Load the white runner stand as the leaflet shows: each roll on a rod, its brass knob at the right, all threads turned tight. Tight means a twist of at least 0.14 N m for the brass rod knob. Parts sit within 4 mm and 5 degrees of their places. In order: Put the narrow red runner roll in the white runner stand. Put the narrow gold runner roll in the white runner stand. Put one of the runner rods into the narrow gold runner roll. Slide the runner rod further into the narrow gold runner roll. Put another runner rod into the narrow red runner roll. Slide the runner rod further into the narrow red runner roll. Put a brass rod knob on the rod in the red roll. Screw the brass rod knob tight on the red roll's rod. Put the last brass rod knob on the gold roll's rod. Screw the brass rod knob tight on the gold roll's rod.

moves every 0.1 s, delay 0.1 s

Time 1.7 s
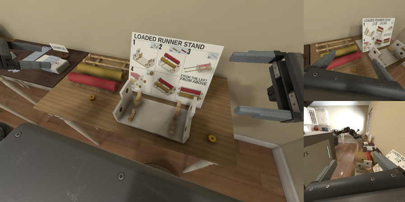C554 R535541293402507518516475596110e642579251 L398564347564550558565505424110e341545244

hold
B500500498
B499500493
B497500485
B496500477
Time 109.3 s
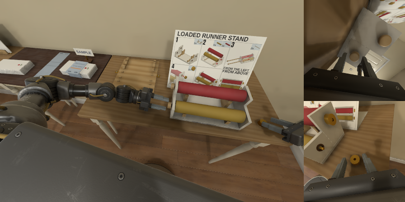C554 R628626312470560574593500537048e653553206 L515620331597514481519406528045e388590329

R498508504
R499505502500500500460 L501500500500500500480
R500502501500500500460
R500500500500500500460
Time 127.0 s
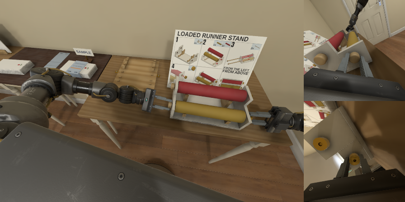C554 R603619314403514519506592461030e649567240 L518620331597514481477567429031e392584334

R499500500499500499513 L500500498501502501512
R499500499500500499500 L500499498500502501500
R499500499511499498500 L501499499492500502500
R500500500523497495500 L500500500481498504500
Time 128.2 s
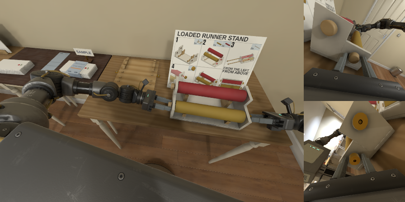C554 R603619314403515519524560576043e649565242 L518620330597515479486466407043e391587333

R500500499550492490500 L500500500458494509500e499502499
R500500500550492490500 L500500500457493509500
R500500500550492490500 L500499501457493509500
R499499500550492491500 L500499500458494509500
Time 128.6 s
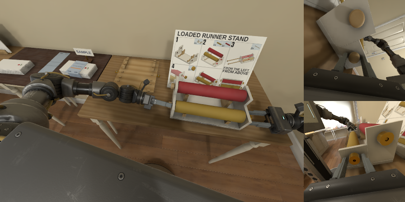C554 R603619314403515519517487598043e648565245 L518620330597515480501416446043e391589332

R499499500550492491500 L499500500458494509500
R500500500549493491500e494507512 L500500500459494509500e499502498
R500500500539494492500 L500500500467495507500
R499500499526496495482 L500500500477496505482
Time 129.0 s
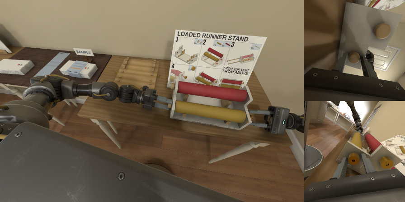C554 R603619314403515519501422563043e646567249 L518620330597515479516402506043e391591331

R499500499513498498500 L500500500488498502500
hold
L500500499
R500500500500500500500
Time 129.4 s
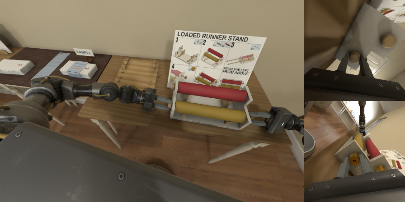C554 R603620314403514519495409542031e645568251 L518620330597514480520406528032e391592330

hold
R500499500498500500494 L500500500502500500493
R500499500488502502500 L500500500510502498504
R500500500476504504500 L500500500520503496500
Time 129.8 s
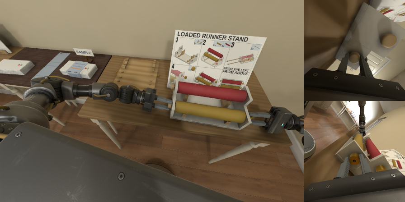C554 R603620314403514519495410543030e645569250 L518620330597514480519406527031e390592330

R500500501464505507500 L500500499531505494500
R500499501455507509500 L500500499538506493500
R499500500450508510500 L500500500542506492500e501491506
R499500500450508510500 L500500500543506492500
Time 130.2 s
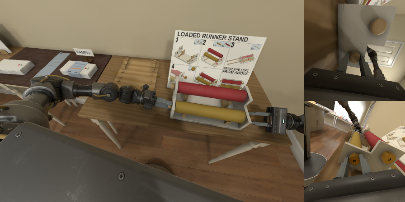C554 R603620314403514519510450586030e647567248 L518620330597514480509403477031e391591330

R499500500450507510500 L500500500542507492500
R500500500450507510500 L500500500542507491500
R500500500450508509500 L500499500542507490500
R500500500450508509500 L500500499542507491500
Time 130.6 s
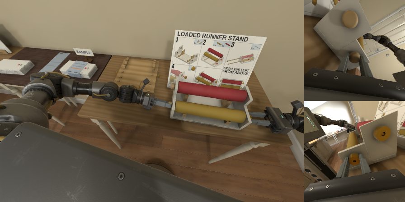C554 R602619314403514518521524595030e648566244 L518620330597515480494436423031e391588332

R500500500450509509500 L500499499543507491500
R500501500450509509500 L500499499543507491500e502494504
R500501500450509509500 L500499498542507491500
R500501500450509508500 L500499498542507491500
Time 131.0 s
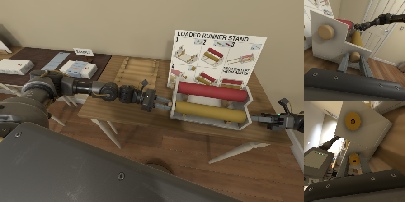C554 R602619314403513518521585549030e649566242 L518620331597515481481496402031e391586333

R500500499450508508500 L500499498542508491500
R500500499451508508500 L500500499541508491500
R500500499461506506500 L500500499533507493500e503494504
R500500499473504504500 L499500498523505496500
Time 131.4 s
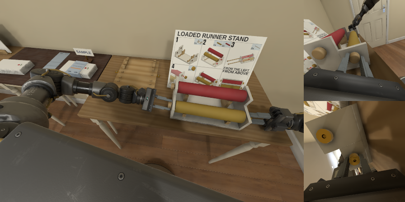C554 R602619314403514519511598485031e649567240 L518620331597514481477549416031e392585334

R500500500486502502500 L499499499512503498500
L499500499504502500500
L500500499
hold
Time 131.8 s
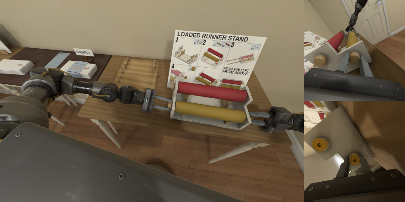C554 R602620314403514519506592461030e649568240 L518620330597514481477567430031e392584334

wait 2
R500499499499500500513 L499500499501501501512
R501499499500500500500 L499500500500501501500
R501499499510498497500 L499501500492500503500
R500500500523496495500 L500500500481498505500
R499500500536495493500 L500500500469496507500
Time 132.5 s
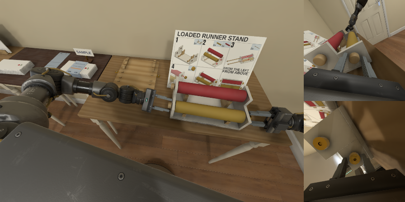C554 R603619314403514519507594466043e649567240 L518620331597514480476563427043e392584335

R500500500545494491500 L500500500461494508500
R500500500550493490500 L500500500458493509500e499502499
R500500500550492490500 L499500500458494509500
R500500500550492490500 L500500500458494509500
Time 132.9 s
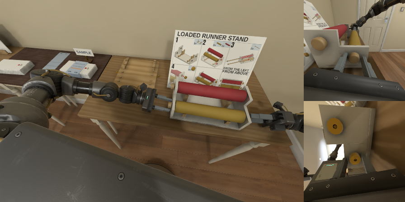C554 R603619314403514519520594529043e649566241 L518620330597515480478514403043e392585334

R500500500551493490500 L500500500457493509500
R499500500550493490500 L500500500458493509500
R500499500550492490500 L499499500458493509500
R500500500550492491500 L500500500458494508500e499503498
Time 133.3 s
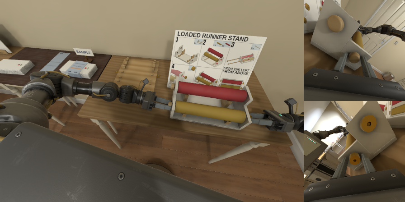C554 R603619314403515519524544587043e649565243 L518620330597515480490451414043e391587333

R500500500550493491500 L500500500457494508500
R500500499550493490500 L500500500458494509500
R500500500550493490500 L500500500458493509500
R499500500550492490500 L500500500458493509500
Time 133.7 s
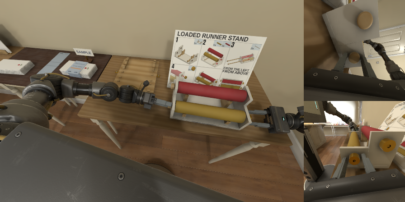C554 R603619314403515519514468594043e648565246 L518620330597515480505409460043e391589331

R499500500548492491500 L500500500459494509500e500502499
R500500500538494493500 L500500500467495507500
R500500499526496495482 L500500500477497505482
R499499500514498497500 L500499499488499502500
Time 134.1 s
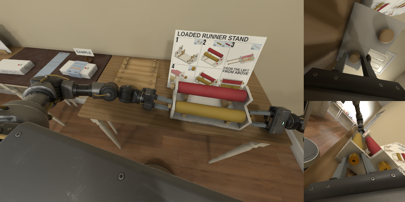C554 R603619314403515519498415553043e646567249 L518620330597515480518403517043e390591330

L500499500
R500500500
hold
hold
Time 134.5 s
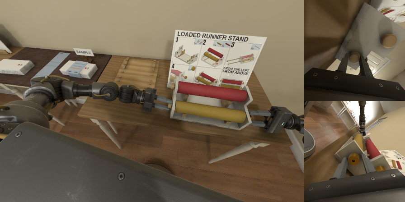C554 R603619314403515519494409542041e646568250 L518620330597514479520406528031e391591330

L499500500500499500493
L499500500500499501504
R500499500500500500493
R500499500500500500504
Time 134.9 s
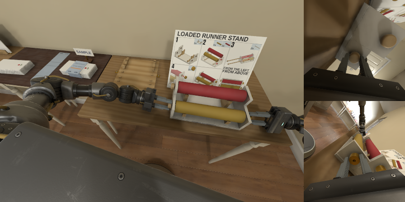C554 R603619314403515519495410542031e646568250 L518620330597514480520406528031e390591330

hold
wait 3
R500500500489501502500 L500500500510502498500
R500501500476503505500 L501500501521503496500
R500501500463505507500 L501500501531504494500
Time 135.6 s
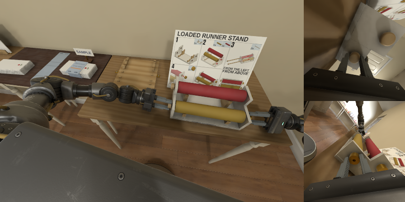C554 R603619314403514519498415553031e646568250 L518620330597514480518403518031e390591330

R500500500454506508500 L501500501539505493500e501494504
R500500501451507509500 L500500501543506492500
R500500501451508509500 L500500501543506492500
R499500500450508509500 L500499501542506492500
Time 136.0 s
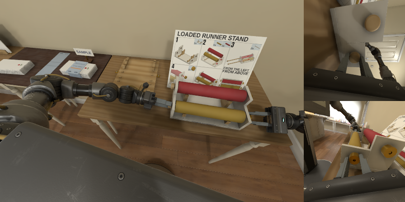C554 R603620314403514518513467594030e647567247 L518620331597514481506408461031e390590331

R500499500450507510500 L501499500542506491500e502494504
R500499500450507510500 L501499500543507491500
R500500501453508509500 L500500500541507492500
R500501501464507506500 L500499500531505493500
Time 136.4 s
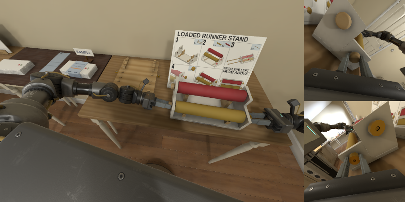C554 R602619314402514517521542588030e648566244 L518620331597515481491449414031e391588332

R500500500476505503500 L500499500520503495500
R500500501482504502500 L500500500514503497500
R500500501484503502500 L500500499513503497500
R500500501484503502500 L500499499514502497500
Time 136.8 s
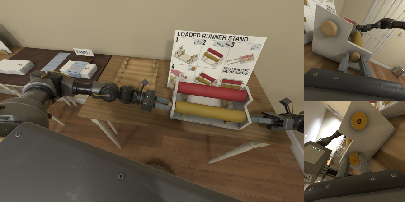C554 R602619314403514518522570568030e649566242 L518620331597515481485476404031e391587333

R500500500483504502500 L500499500514502497500
R500500500483504502500 L500499499514503497500
R500500500483503502500 L500499499514503497500
R500501500484503502500 L500500499514503497500
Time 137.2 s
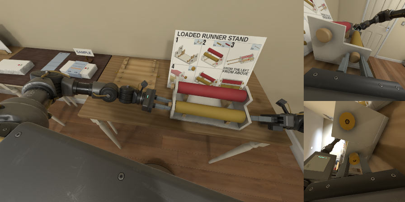C554 R602619314403514518520587545030e649566241 L518620331597515481481500402031e391587333

R500501501484504502500 L500500499514503497500
R500500501483504502500 L500499499514503497500e502495504
R500500500483503502500 L500499499514503497500
R500500500483503502500 L500500499514504497500
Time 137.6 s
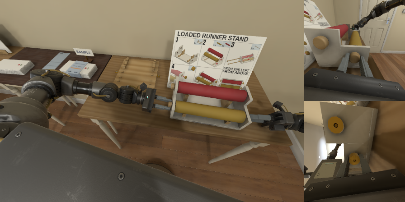C554 R602619314403513518518595524030e649567241 L518620331597514482479519404031e391586334

R500500500483503502500 L499500499514504498500
R500500500483503502500 L499500499514503498500
R500500500484503502500 L500500499514503498500
R500500500484503503500 L500500499514504497500
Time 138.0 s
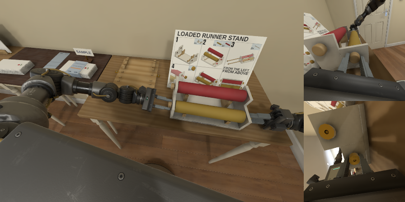C554 R602619314403514518513599495030e649567240 L518620331597514482478542412031e392585334

R500499500483503503500 L499499499514504497500
R500500500501500500500 L500500500499500500500
hold
hold
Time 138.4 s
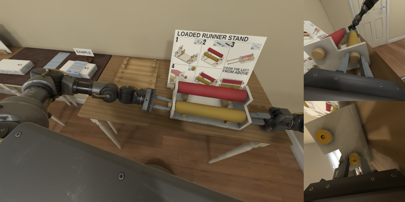C554 R602620314403513519511598486030e649567240 L518620331597514481477549416031e392585334

hold
R500499499501499499500
hold
R499499500496500500500 L499499500504500500500
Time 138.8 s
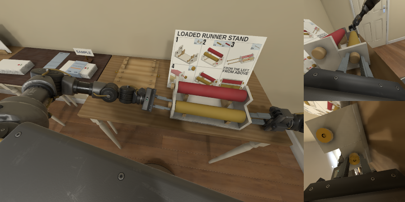C554 R602619314403513519511599487030e649567240 L518620331597514481477549416031e392585334

R499499500491501501500 L499499500509501499500
R499499500489501501500 L499499499511502498500
R499500500489501501500 L499499499511502498500
R499500500492501501500 L499500499508502499500
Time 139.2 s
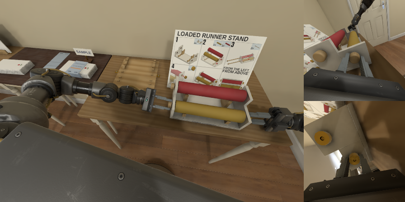C554 R602619314403514518509597476030e649567240 L518620331597514482478559422031e391585334

R499500500496501500500
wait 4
L498499499
hold
hold
R499500500499500499518 L498500500501501500514
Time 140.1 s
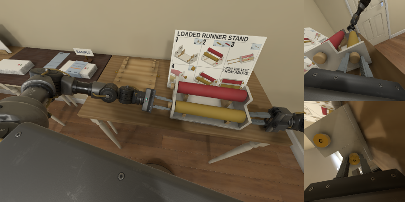C554 R602619314403514518508596472030e649567240 L518620331597514482477562425031e391585334

hold
hold
R500499500
hold
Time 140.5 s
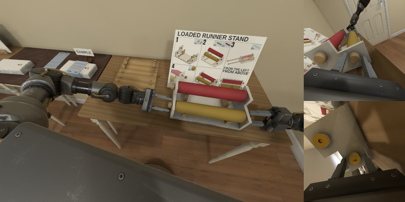C554 R602619314403514518509595471048e649567240 L518620331597514482477562425045e392584334

hold
hold
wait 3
L501500500
hold
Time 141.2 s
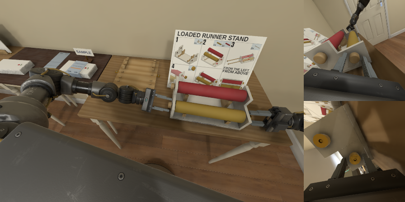C554 R602619314403515518509595471048e649567240 L518620331597514482477563426045e391584334

hold
hold
R507498498504500499500 L492497501495500502500
R515495497510499497500 L484493503489499504500
R521492496516498494500 L477490505483496505500
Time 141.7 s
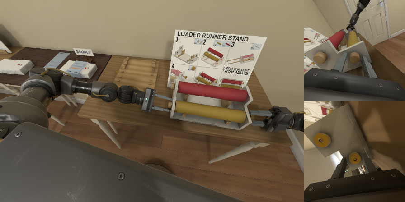C554 R603619313403515519509596473048e649566240 L517619331597515481476560424045e390584334

R524490496521497492500 L473488506478493507500
R522490496524496490500 L474487506475491508500
R518491497525496489500 L478487507475489507500
R515492498525497489500 L481488507476487507500e480484490
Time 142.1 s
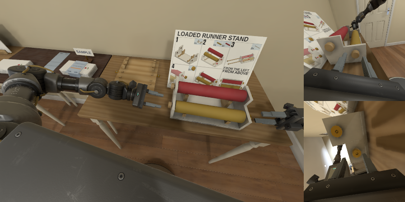C554 R612616312404519519519598498048e650560239 L507615333597519484479536409045e380578330

R514493499525497489500 L481489506475487508500
R514493499525497489500 L481489506476487508500
R514492499525497489500 L481490506477488507500
R514492498525497489500 L483491505480490506500
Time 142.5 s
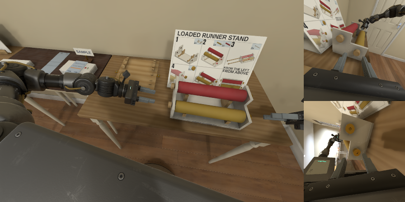C554 R619612311407528524536585539048e651554236 L498609336596527496498494400045e372570325

R514492498524496489500 L487493503484492505500
R514492499524497489500 L492495502489494503500
R513492500523497490500e502494488 L495497502493496502500
R511493499519497491500e503497488
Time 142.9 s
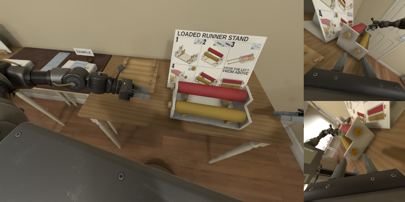C554 R625608311411533531545558568048e652548232 L492606338594533501511470405045e367566322

R509495499515498493500
R506497500510499495500
R503498500506499497500
hold
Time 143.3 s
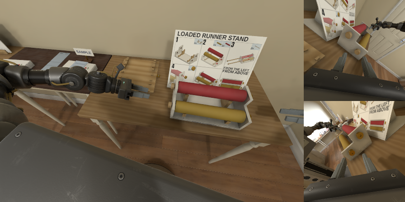C554 R629606311413534536548535581048e653548228 L491606338594534502513468406045e367565321

R501499500501500500500
hold
R500500500
hold
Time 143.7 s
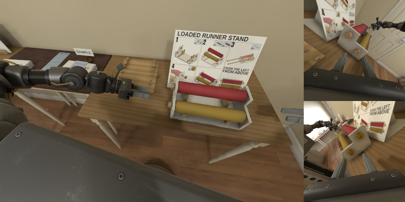C554 R630606310414534537548532582048e653548228 L491606338594534501513468406045e367565321

hold
hold
hold
hold
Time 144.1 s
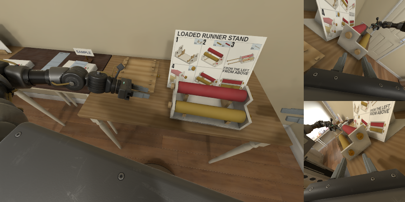C554 R630606311414534537548532582048e653548228 L491606338594534501513468406045e367565321

hold
hold
hold
hold
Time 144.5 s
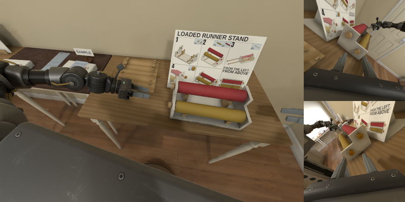C554 R630606311414534537548532582048e653548228 L491606338594534501513468406045e367565321

done
